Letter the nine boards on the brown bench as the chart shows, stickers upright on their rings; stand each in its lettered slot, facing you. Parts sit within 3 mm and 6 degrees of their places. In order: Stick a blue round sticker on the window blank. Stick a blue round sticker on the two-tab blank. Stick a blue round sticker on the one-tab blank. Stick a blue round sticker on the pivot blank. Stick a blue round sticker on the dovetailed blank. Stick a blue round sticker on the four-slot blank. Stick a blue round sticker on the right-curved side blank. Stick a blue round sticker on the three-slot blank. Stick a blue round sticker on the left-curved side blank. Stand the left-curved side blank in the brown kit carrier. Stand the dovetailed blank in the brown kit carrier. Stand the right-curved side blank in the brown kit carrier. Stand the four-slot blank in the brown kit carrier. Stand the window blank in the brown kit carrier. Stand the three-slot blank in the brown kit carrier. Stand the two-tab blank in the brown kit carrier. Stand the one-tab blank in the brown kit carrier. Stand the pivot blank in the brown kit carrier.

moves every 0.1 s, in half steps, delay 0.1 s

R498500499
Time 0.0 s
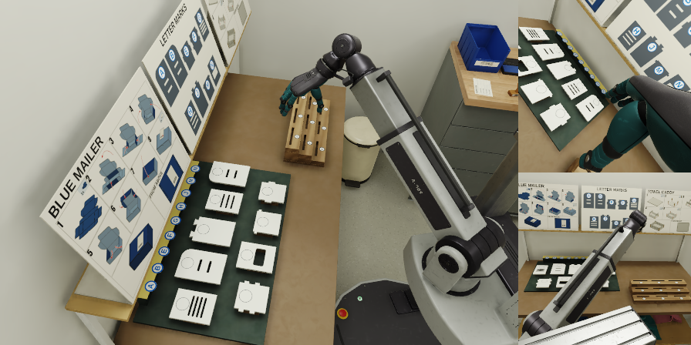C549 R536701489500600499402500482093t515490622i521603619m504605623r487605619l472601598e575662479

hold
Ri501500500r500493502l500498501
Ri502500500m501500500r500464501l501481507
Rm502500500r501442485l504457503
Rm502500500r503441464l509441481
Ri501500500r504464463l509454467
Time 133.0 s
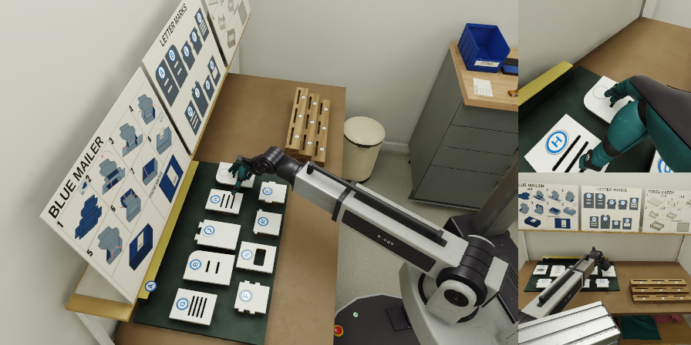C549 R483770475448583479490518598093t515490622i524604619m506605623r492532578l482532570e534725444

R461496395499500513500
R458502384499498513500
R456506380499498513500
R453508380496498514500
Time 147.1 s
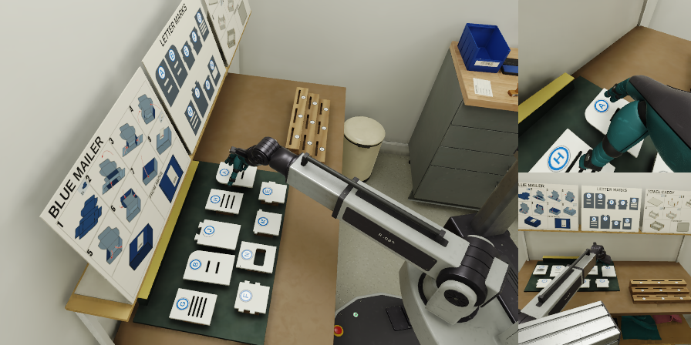C549 R480765481452586482491516598093t515490622i524603619m506605623r492532578l482532570e529719447

Rt501493498i499506497m500505497r499501505l500501502
Rt500483494i498517491m499510494r497521527l498507514
Rt501479488i498522484m498521485r493559536l491537531
Rt502482486i498519484m498521484r496584519l486572519
Rt500490490i499509490r500572496l489578491
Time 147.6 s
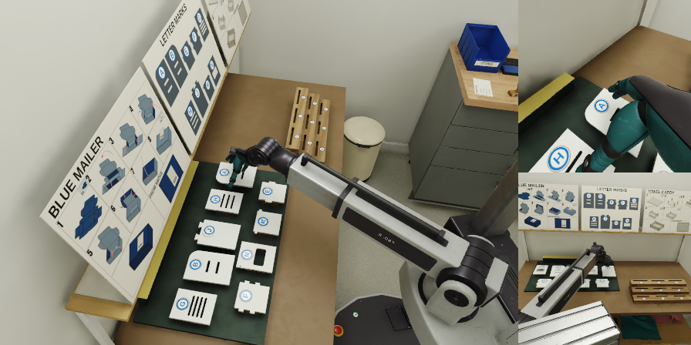C549 R480765481452586482491516598093t515473617i522620611m505617616r488555607l478543589e529719447

Rt499496494m499506494l494553476
Rt499498497i500502497r502515492l500522481
Rr500509494l501507492
R498502503502502492500t500502501i500495504m500496504r500499502l503497503
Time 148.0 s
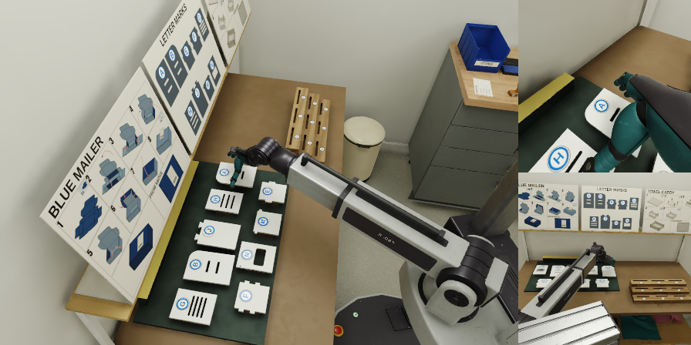C549 R480765481452586482491516598093t515463605i521629600m504631603r488627604l467622580e529719447

R498508511506508478500t500507504i500491508m500492507r500493506l503493508
R499516518509514466500t500509507i500489510m500490509r500489509l503492510
R500524528509516461500t500510509i500489509m500489509r500489508l502494507
R500528535510516460500t500512508i500489508m500489508r500490507l501493507
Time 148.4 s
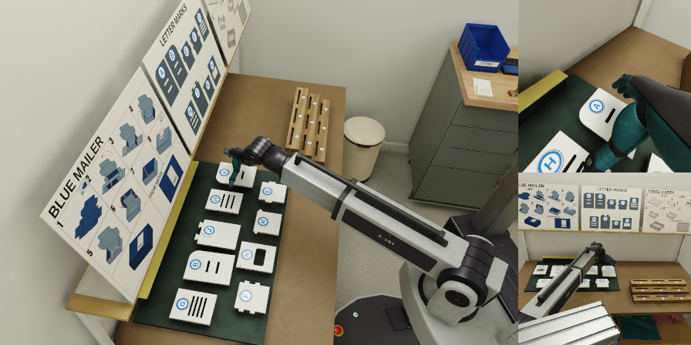C549 R481767484467594489501512599093t515470611i521620608m504622612r488621610l471615587e519719448

R500530535510514460500t500511506i500494504m500495504r500495503l500496504
R500526531508514463500t500508504i500495503m500495504r500496502l500496504
R499520521508512467500t500499500i500499500m500499500l500497502
R497512512507508476500t499493496i500499501m500499500
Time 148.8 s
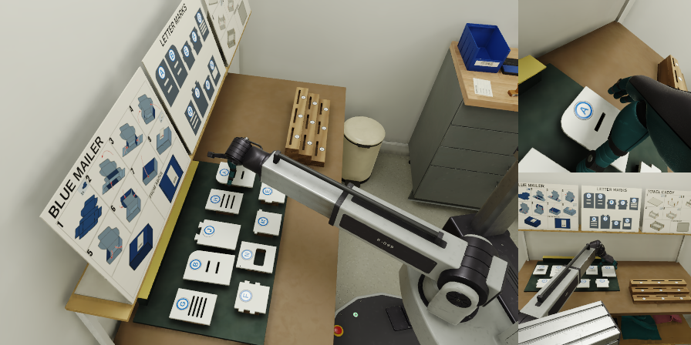C549 R482773491490599496512505599093t516483619i521611614m504615618r488613614l471610592e508721451

Rt500496497m500498500
Rt500503500i500499501
Rm500498501
Rt500504502m500501500
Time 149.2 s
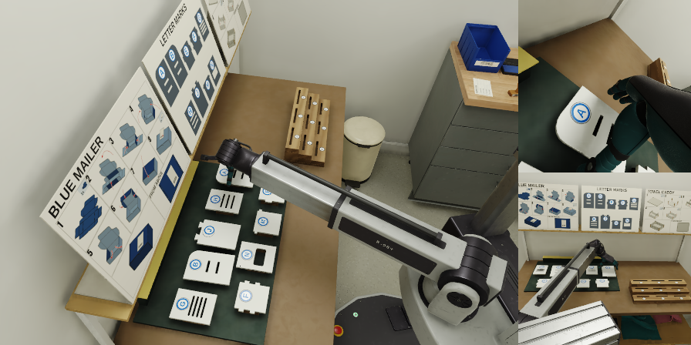C549 R482774492500600500516500599093t515479617i521610615m504612618r488612615l472608594e502723451

R500508500500502500500t500504501i500497501m500499501
R502520501498502499500t500501501i500500499m500500501
R502524501t500504501i500497501m500499500r500497503l500497503
R500522500t500500501i500500501m500499500r500501500l500498502
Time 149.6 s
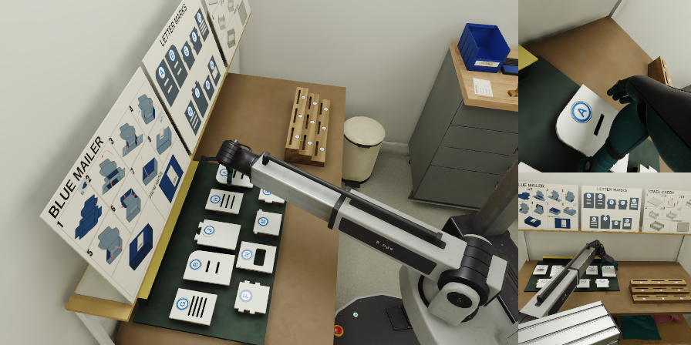C549 R482776493501600499517501599093t515484619i521608616m504611619r488612615l472608594e502725452

R498518499t500503502i500496503m500496503r499499501l500496503
R498510499t500506503i500494503m500493504r499496502l500494504
Rt500510503m500490503r500492503
Rt500504501i500495502m500494501l500496502
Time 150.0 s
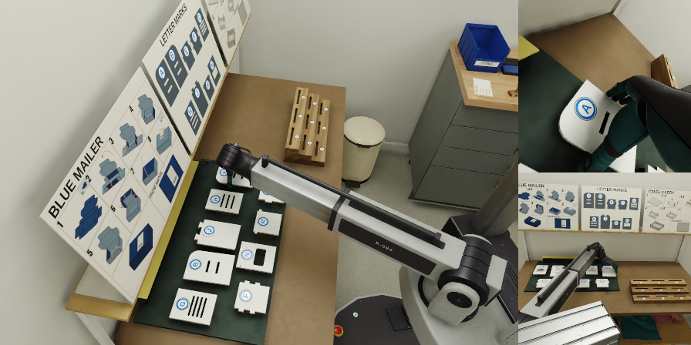C549 R482780493501600499517501599093t515487621i521605618m504607622r487610617l471603598e502728452

Rt500497499i500501500m500496500r500496501l500498501
Rt500503500i500499500m500499500r500495500l500498501
Rt500511502i500496501
Rt500516503i500493502m500498501
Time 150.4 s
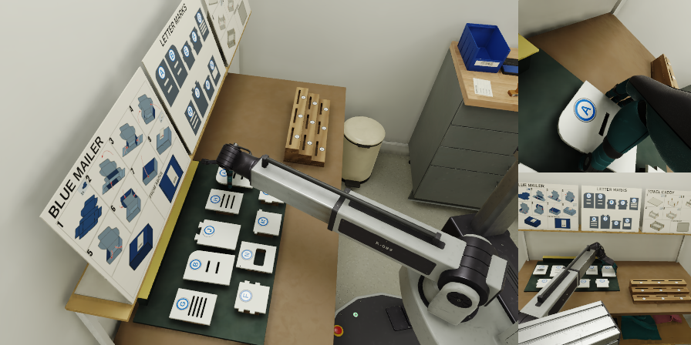C549 R482780493501600499517501599093t515488621i521603619m504602623r488602619l471598600e502728452

Rm500497501r500496501
Rt499516503i500491503m500493501r500495501l500498501
R506492509501500503500
R519476526503500511500
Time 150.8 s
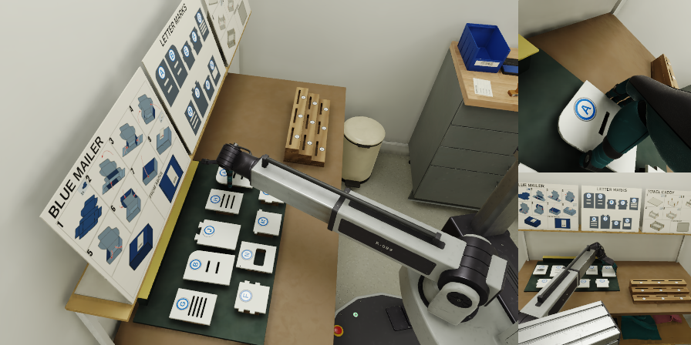C549 R483780493501600499517501599093t515491622i521602620m504601623r487601619l471597601e502728452

R538464549505500519500t499517502i500493502m500495500
R554460573507500527500m500496500r500496501
R565462590510500534500
R567464599511500537500
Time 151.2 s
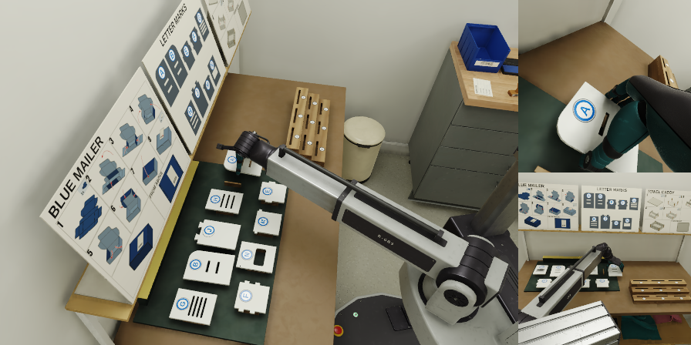C549 R491773506484599503517500599093t515490622i521601620m504601623r487601619l471596601e515723459

R566466603509500538500
R565466605510500541500
R562466606512500542500
R561466604512500542500
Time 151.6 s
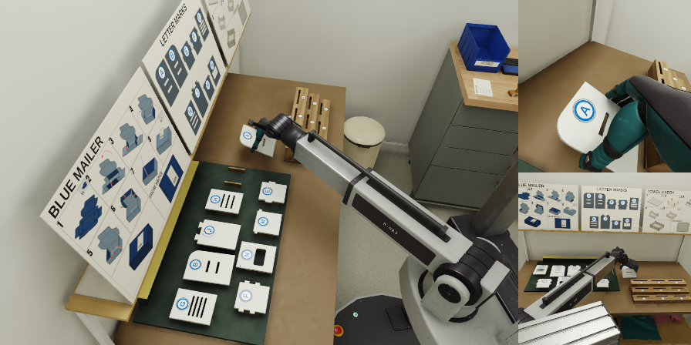C549 R504765528457590508516499599093t515490622i521601620m504601623r487601619l471596601e538722475

R560464606511500544500
R560462606511500544500
R561462604510502541500
R562462603511502539500
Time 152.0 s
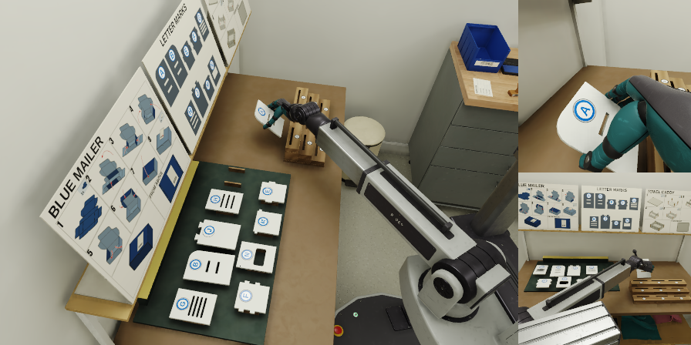C549 R518756554428568515517497598093t515490622i521601620m503601623r487601619l471596601e563724497

R562464603509500538500
R566464603509500536500
R565468598509502531500
R559474587507502527500i499495501m501496500
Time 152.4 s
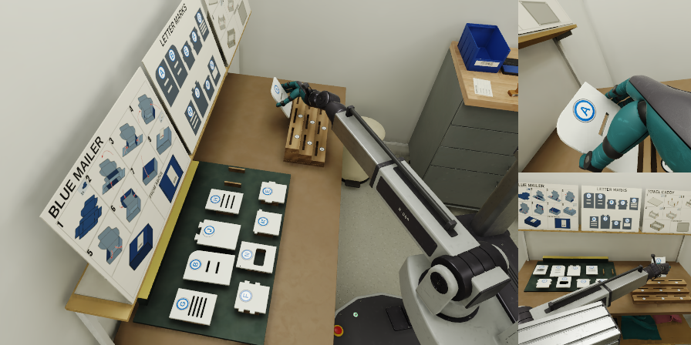C549 R529748574415549518518496598093t515490622i521601620m503601623r487601619l471596601e576726511

R552480573504500524500
R545484560505500519500
R538490549505500515500
R532496540504502512500
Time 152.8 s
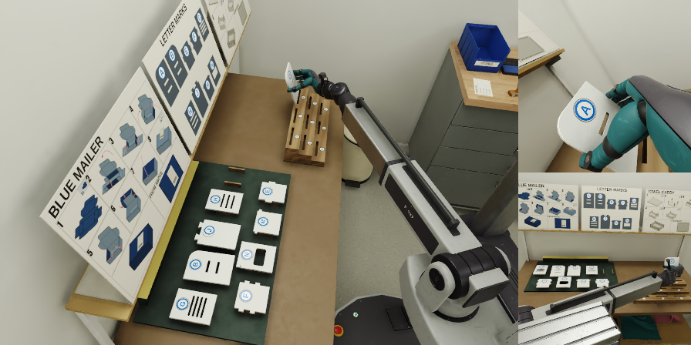C549 R540744589408534519518495598093t515491622i520602620m504601623r487601619l471596601e588729527

R523502532503502511500
R518508525502500508500
R512510514501500505500
R504504505
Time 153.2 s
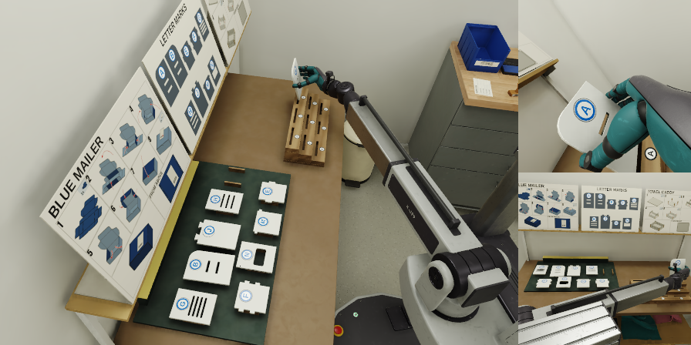C549 R545745596406527520519495598093t515491622i520602620m504601623r487601619l471596601e593733534

hold
hold
R499498497t499517503i500494502r501495501
hold
hold
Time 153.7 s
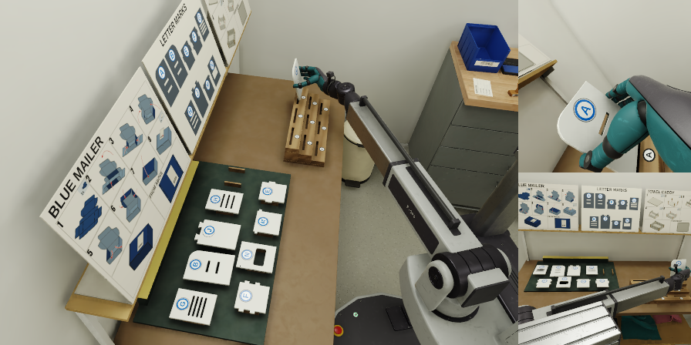C549 R546746597406527520519495598093t515490622i521602620m504601623r487601619l471596601e594735535

R499496497
hold
hold
hold
R498504496501500503500
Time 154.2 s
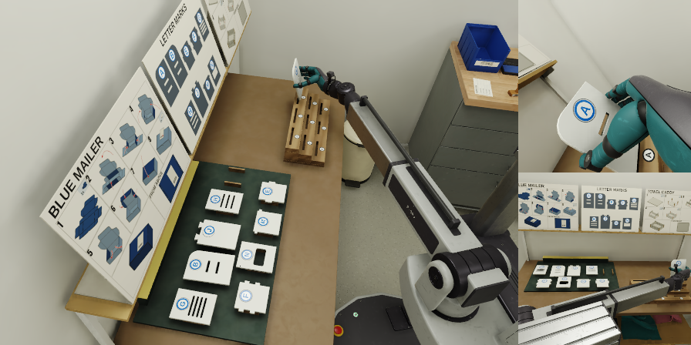C549 R546745597406527520519495598093t515490622i521601620m504601623r488601619l471596601e594734535

R498512496502500508500
R499516497502498508500
R498516499502498508500
R497514498503500507500
